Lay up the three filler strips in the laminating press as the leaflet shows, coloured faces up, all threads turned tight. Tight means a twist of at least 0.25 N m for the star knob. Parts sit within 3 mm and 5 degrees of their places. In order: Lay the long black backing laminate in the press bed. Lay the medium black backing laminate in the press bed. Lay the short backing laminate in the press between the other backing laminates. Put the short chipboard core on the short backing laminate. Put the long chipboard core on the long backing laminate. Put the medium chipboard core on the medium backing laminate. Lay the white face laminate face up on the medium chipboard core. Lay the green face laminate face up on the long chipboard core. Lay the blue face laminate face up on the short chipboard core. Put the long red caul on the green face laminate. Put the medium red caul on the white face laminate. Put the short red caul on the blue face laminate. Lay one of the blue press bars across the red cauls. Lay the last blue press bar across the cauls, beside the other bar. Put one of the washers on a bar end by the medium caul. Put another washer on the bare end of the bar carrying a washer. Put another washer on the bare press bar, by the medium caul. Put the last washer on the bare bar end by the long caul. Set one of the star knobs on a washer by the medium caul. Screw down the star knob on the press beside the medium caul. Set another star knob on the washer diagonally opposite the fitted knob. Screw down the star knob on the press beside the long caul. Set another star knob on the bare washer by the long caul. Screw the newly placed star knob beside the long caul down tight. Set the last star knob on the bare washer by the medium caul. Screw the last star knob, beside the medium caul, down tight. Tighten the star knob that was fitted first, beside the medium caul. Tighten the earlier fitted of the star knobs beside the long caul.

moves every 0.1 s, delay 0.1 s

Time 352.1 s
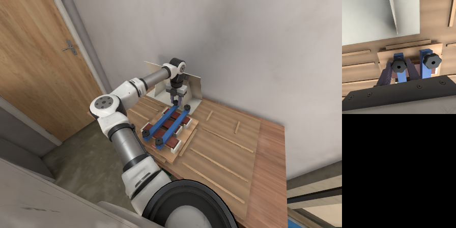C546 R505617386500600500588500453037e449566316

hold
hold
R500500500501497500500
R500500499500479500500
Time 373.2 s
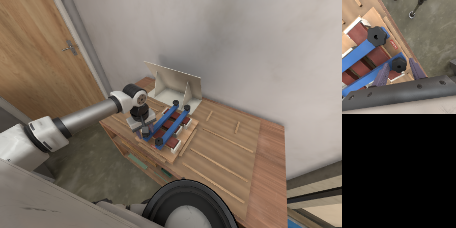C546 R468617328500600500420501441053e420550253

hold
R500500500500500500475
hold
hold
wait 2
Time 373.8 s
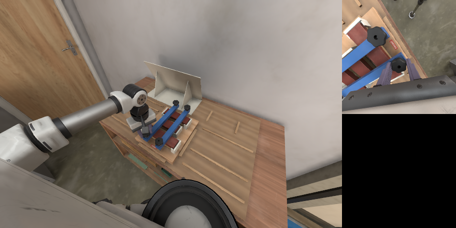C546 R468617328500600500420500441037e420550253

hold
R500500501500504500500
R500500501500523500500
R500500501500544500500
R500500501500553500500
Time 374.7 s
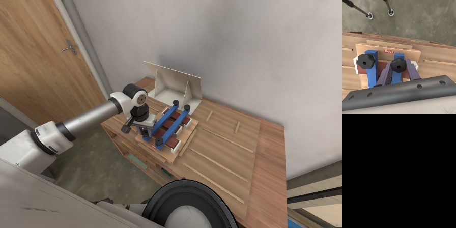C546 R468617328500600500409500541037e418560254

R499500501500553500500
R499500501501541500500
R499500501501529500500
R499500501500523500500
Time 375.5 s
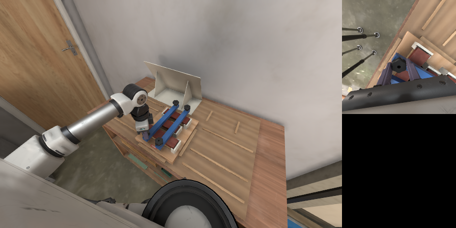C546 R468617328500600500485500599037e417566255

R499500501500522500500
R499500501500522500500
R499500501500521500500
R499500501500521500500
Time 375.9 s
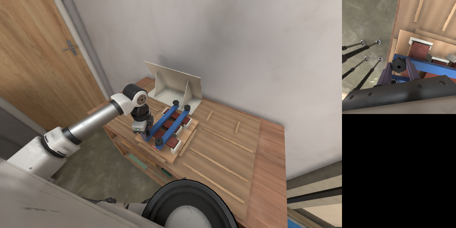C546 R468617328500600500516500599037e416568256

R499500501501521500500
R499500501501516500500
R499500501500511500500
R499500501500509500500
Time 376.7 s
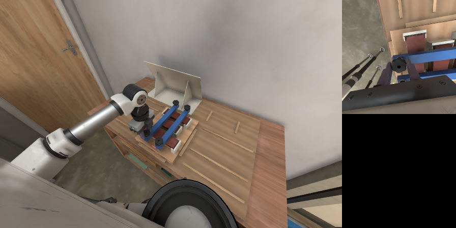C546 R468617328500600500550500587037e416570256

R499500501501508500500
R499500501500508500500
R499500501500508500500
R499500501500508500500
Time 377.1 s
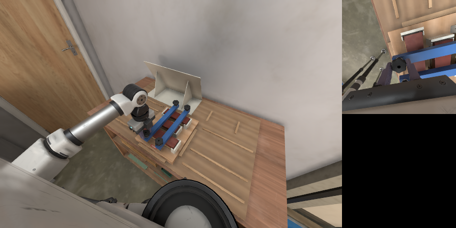C546 R468617328500600500558500581037e416571256

R499500501501509500500
R500500500500500500500
hold
hold
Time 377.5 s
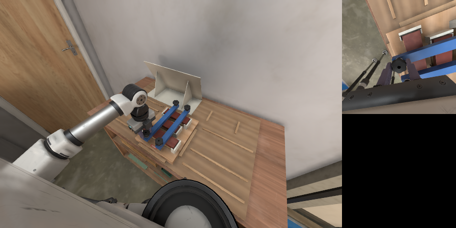C546 R468617328500600500561500579037e416571256

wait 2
R500500500500500500500
R500500500500503500500
R500500500500506500515
R500500500500507500500
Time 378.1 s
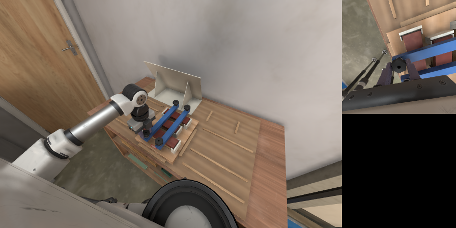C546 R468617328500600500562500578037e416571256

hold
hold
hold
hold
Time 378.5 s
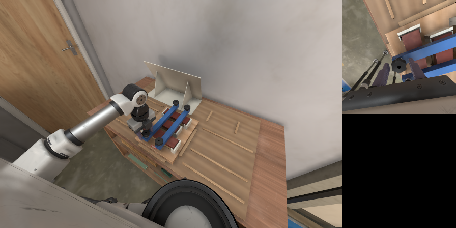C546 R468617328500600500566500575052e416572256

hold
hold
R500487500
R500473500500500500540e502477499
R500458500500500501540e505460498
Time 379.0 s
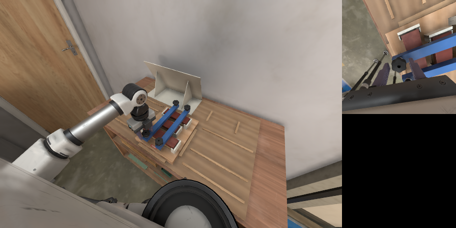C546 R468613328500600500566500575052e417567256

R500448500500500501540e509450496
R500446500500500500540e509458495
R500450500500500499540
R500462500500500500538
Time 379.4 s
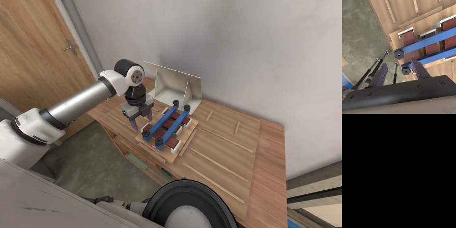C546 R468592328500600500566500575079e420550255

R500476501500500500500
R500489500
R500496500
hold
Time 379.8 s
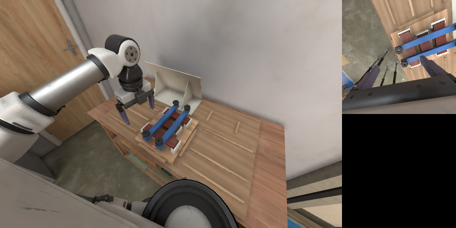C546 R468582328500600500566500575110e421547255

hold
hold
hold
hold
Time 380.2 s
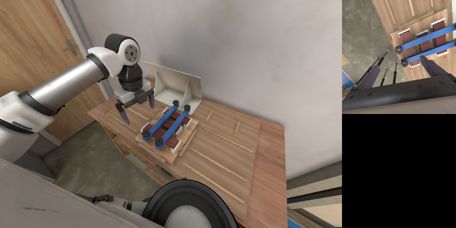C546 R468582328500600500566500575110e421547255

hold
hold
hold
hold
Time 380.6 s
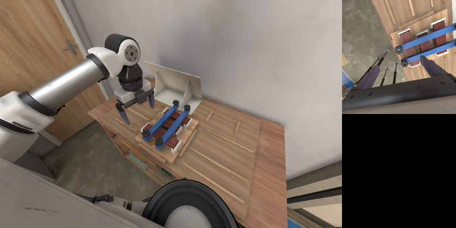C546 R468582328500600500566500575110e421547255

done
